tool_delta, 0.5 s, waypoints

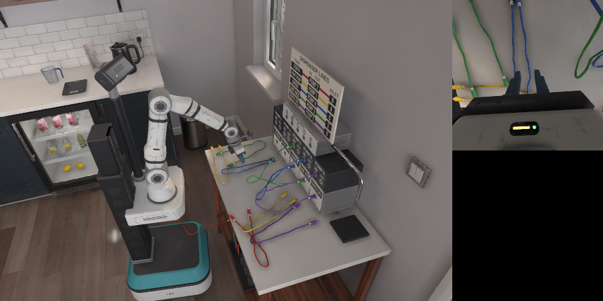R 19 1117 1313, 23 97 9, 35 0 -94, 28. Base. Camera 1997, -4 63 78, 100 6 0

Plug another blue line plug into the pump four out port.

R638506563503531494500 B500500500
